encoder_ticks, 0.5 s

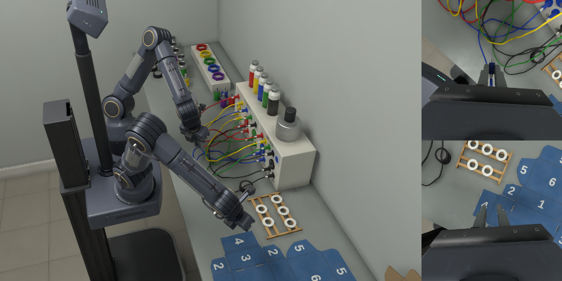R joints 54 13 7 105 18 42 -91, 391 -460 159, 41 22 -88, 47 -88 0, 23. L joints -32 40 27 108 -50 67 127, 348 -36 179, 23 19 -95, 65 -76 1, 12. Torso joints 585. Base. Camera 19 -1293 1301, 22 73 -65, 96 -29 0
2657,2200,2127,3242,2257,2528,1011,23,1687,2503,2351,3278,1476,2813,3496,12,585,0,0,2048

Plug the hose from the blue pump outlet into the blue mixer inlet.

2656,2199,2127,3242,2256,2528,1012,23,1641,2616,2349,3071,1384,2841,3260,0,585,0,0,2048
